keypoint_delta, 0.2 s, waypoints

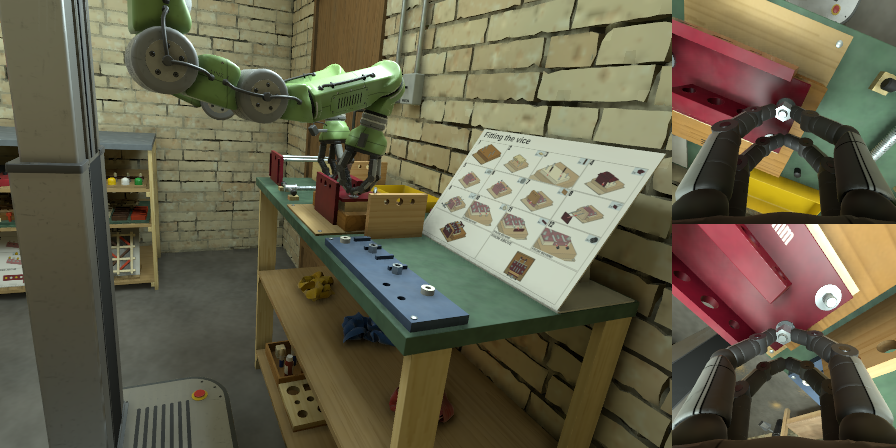R 57 199 963, -20 98 -1, 92 18 -34, 11, tips 18 -14 147, 18 13 146, -18 7 144, -18 -4 143. L 17 202 1142, 10 99 -12, -64 16 75, 11, tips 18 12 145, 18 -14 148, -18 -4 143, -18 6 143. Base. Camera 1153, 2 29 96, 100 -8 0

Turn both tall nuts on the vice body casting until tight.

R498500499510502501488498505t500514493i500486495m500492497r500507497 L500500498511498493494501506t501485494i500531484m500517491r500483491 B500499500
